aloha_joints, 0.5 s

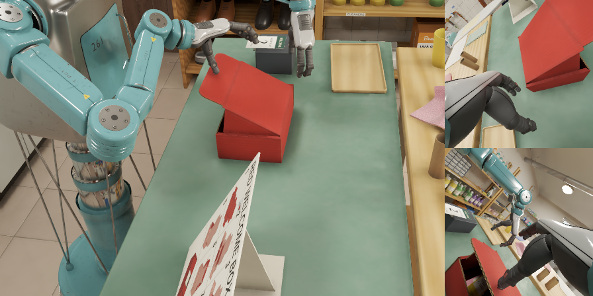R joints 65 25 -76 130 11 -72 61, 437 51 1070, 40 30 -86, 69 52 50, 96, tips 14 -11 123, 21 104 125, 4 106 125. L joints 80 32 -72 67 87 -76 -30, 568 195 979, -17 23 -96, -44 85 28, 73, tips 15 -3 124, 21 -91 125, 4 -91 125. Torso joints 350. Base. Camera 752 -1055 1690, -25 75 -62, 96 26 -7
[1.398, 0.551, -1.265, 1.168, 1.510, -1.330, -0.517, 0.76, 0.015, -0.003, 0.124, 0.021, -0.091, 0.125, 0.004, -0.091, 0.125, 1.142, 0.440, -1.318, 2.261, 0.192, -1.250, 1.069, 1.00, 0.014, -0.011, 0.123, 0.021, 0.104, 0.125, 0.004, 0.106, 0.125, 0.350, 0.000, 0.000, 0.000]

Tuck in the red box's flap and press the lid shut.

[1.406, 0.326, -1.305, 1.036, 1.451, -1.277, -0.423, 0.76, 0.015, -0.003, 0.124, 0.021, -0.091, 0.125, 0.004, -0.091, 0.125, 0.971, 0.467, -1.441, 2.231, -0.065, -1.163, 1.129, 1.00, 0.016, -0.013, 0.122, 0.021, 0.106, 0.125, 0.004, 0.106, 0.125, 0.351, 0.000, 0.000, 0.000]
